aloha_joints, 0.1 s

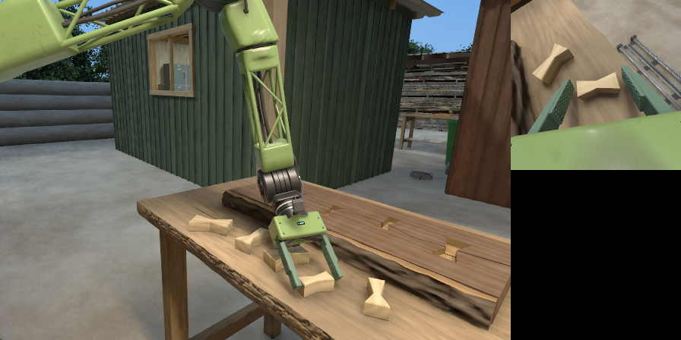R joints 7 63 105 -87 54 -15, 826 -295 891, -2 -81 -59, -100 2 0, 84. Torso joints 816. Base. Camera 502 -739 1245, 37 90 -25, 93 -38 3
[0.128, 1.093, 1.837, -1.524, 0.938, -0.265, 0.81, 0.816, 0.000, 0.000, 0.000]

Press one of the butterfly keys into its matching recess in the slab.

[0.128, 1.093, 1.837, -1.524, 0.938, -0.265, 0.42, 0.816, 0.000, 0.000, 0.000]
